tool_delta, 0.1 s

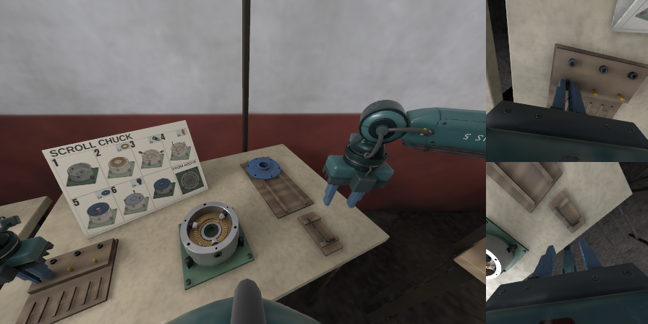R 240 323 269, 0 100 0, 99 0 -12, 46. L -514 485 161, 0 100 -1, 93 1 37, 7. Base. Camera 525, 0 60 80, 100 0 0

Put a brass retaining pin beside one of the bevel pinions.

L501501492500500500493
